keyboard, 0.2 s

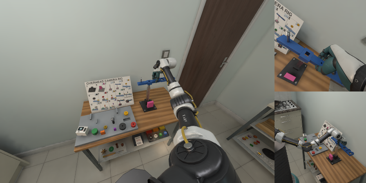R 169 424 718, -7 100 -2, -35 -1 94, 22, tips 15 27 124, 21 64 126, 4 64 125, -12 64 122, -28 75 109. Base. Head -41 36. Camera 710, 1 61 79, 100 -2 0

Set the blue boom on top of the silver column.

> f4 x15
